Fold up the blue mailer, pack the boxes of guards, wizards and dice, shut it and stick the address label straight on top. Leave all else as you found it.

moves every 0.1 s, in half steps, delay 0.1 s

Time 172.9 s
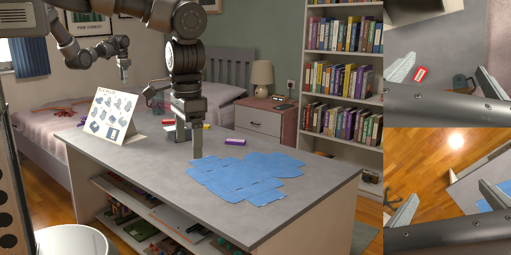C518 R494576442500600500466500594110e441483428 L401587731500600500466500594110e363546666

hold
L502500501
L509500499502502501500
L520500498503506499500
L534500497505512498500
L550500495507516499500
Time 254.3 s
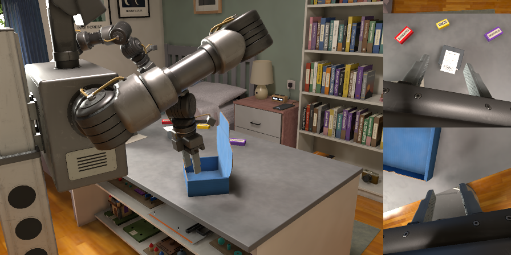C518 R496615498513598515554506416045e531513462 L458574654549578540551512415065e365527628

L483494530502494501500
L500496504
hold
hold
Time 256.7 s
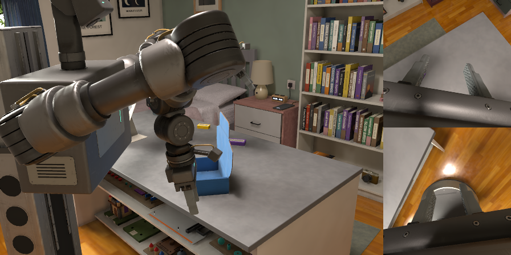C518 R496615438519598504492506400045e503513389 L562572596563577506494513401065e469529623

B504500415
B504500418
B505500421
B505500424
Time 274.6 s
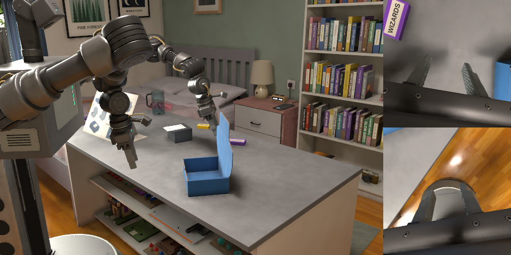C518 R448615511518598507507506400045e460514462 L524622607533594494482500402057e454535646

L567516598500514500500
L568518596501512498500
L570520597501512498500
L555516575501510498500
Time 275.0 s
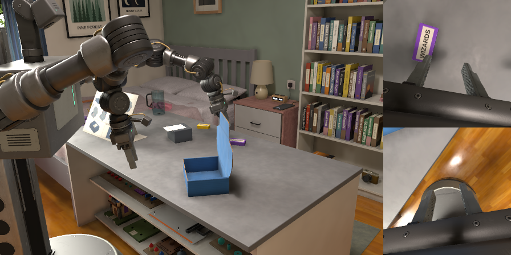C518 R448615511518598507507506400045e460514462 L537625627532594490472499404057e456541645

L529508539
hold
hold
hold
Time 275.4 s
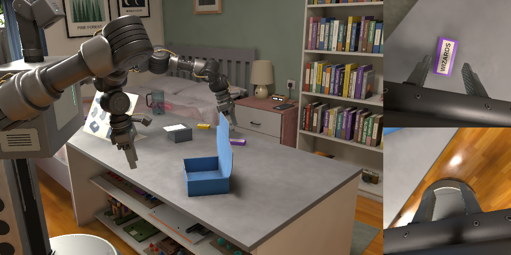C518 R448615511518598507507506400045e460514462 L544628637532594489468500405057e460546639

L500530500500500500508
L500558500
L498572499
L501564498
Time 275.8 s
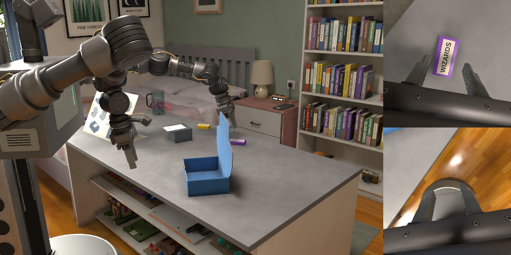C518 R448615511518598507507506400045e460514462 L544633637532594489468500405065e460550638

L499556497
L499548497
L500530500
L499512502
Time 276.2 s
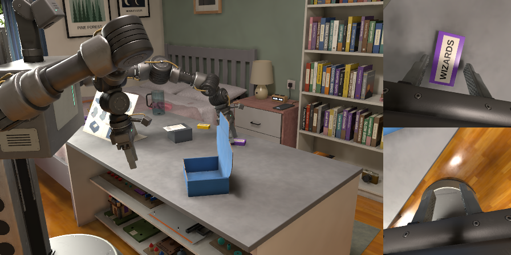C518 R448615511518598507507506400045e460514462 L544645637532594489468500405065e461558636

hold
hold
hold
L500500500500500500497
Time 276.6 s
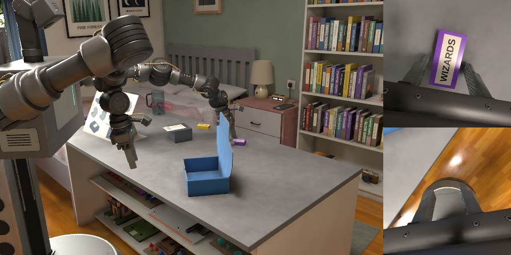C518 R448615511518598507507506400045e460514462 L544646637532594489468500405065e461560636

hold
L500500500500500500497
hold
L500500500500500500497
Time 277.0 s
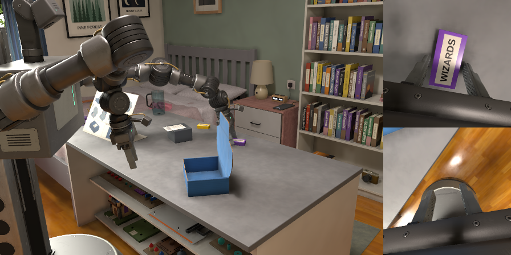C518 R448615511518598507507506400045e460514462 L544646637532594489468500405060e461560636

hold
L500498500500500500497
hold
L500498500500500500497
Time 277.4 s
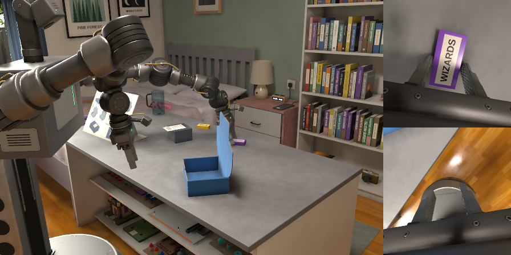C518 R448615511518598507507506400045e460514462 L544646637532594489468500405054e461560636

hold
L498500499500500500497
hold
L500500500500500500497
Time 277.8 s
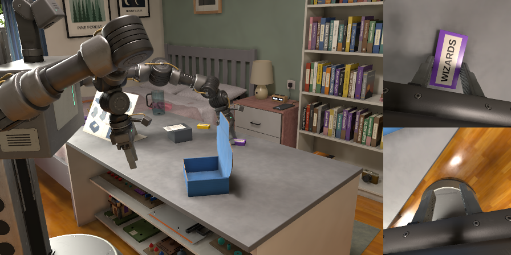C518 R448615511518598507507506400045e460514462 L544646637532594489468500405048e461560636

hold
L501500498500500500497
hold
hold
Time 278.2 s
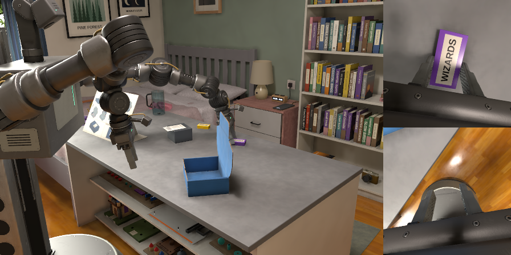C518 R448615511518598507507506400045e460514462 L544646637532594489468500405047e461560636

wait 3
L500480500
L500446500
L490418487500498500500
L470414463500496500500
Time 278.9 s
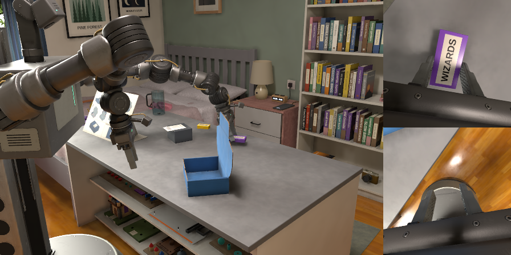C518 R448615511518598507507506400045e460514462 L544640637532594489468500405047e461556637

L449430437500492500500
L431450416500488500500
L421468404500486500500
L419474400499486502500
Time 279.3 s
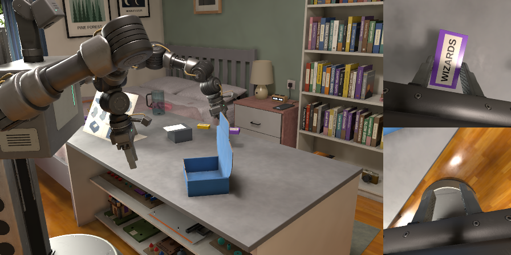C518 R448615511518598507507506400045e460514462 L533627624534594491474500403047e455543647

L416480401499486502500
L415482403499486502500
L411490403499484502500
L409494403499484502500
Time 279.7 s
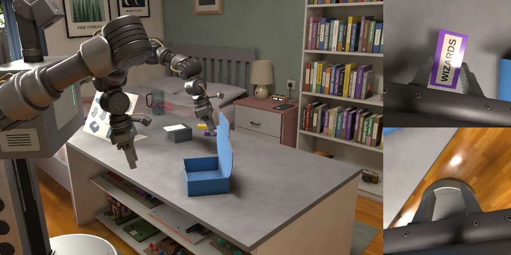C518 R448615511518598507507506400045e460514462 L517623604534594494484500401047e453538650

L412500401499484502500
L421502399499484502500
L440504392499484502500
L462504384502484501500e544490386
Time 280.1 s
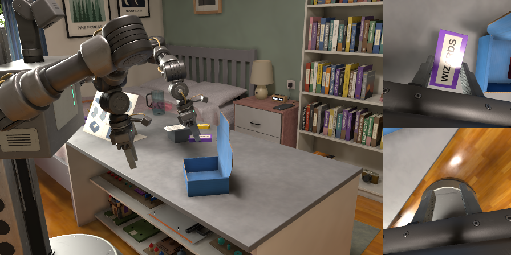C518 R448615511518598507507506400045e460514462 L500623585535594498495500400047e457536641

L486504379502484501500e541488368
L508502379500486500500
L523506384499488502500
L529514391499488502500
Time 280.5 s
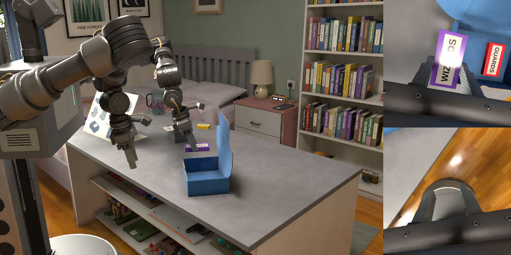C518 R448615511518598507507506400045e460514462 L498623561534594502506500400047e465534617

L524536412500490500500
L514564452
L504582484
L502578501
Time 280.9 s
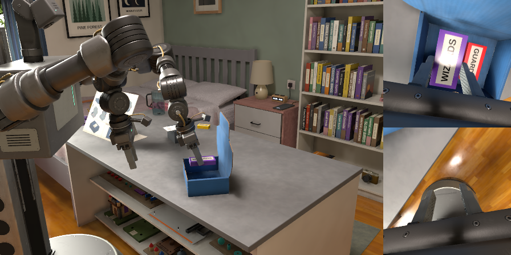C518 R448615510518598507507506400045e460514462 L503632546534594504511501401047e468541598

L501564503
L500548500
L498532499
L499516502
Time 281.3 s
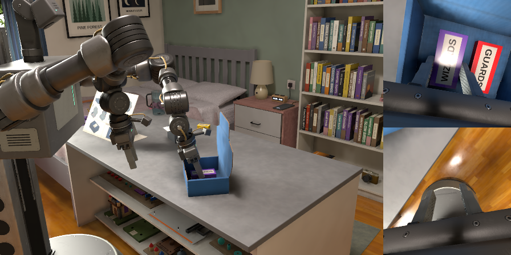C518 R448615511518598507507506400045e460514462 L503644546534594504511500401047e468551596

hold
hold
hold
L498500499500500500510
L499498497
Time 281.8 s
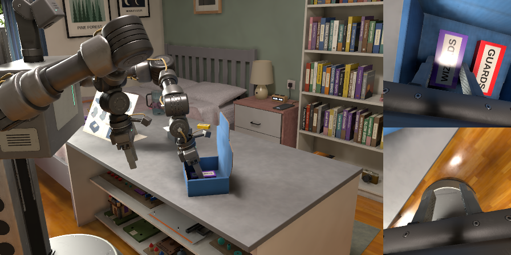C518 R448615511518598507507506400045e460514462 L503646547534594504511500401047e468552596

hold
L498492499
L499456502
L500414504e496432509
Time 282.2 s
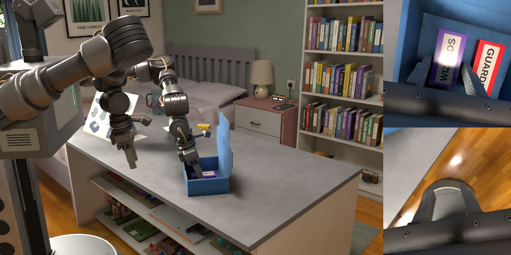C518 R448615511518598507507506400045e460514462 L502645546534594504511500401057e468552596

L503394519
L502404540500502500500
L505440576500506500500
L506476609501510498500
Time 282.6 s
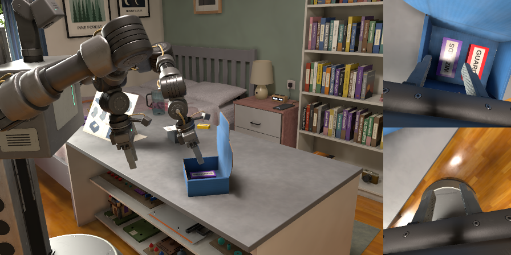C518 R448615510518598507507506400045e460514462 L503627550534594504510500401057e467538601

L505498626501512498500
L505504631501512498500
L506504629499510497500e461500627
L504504628498510499500
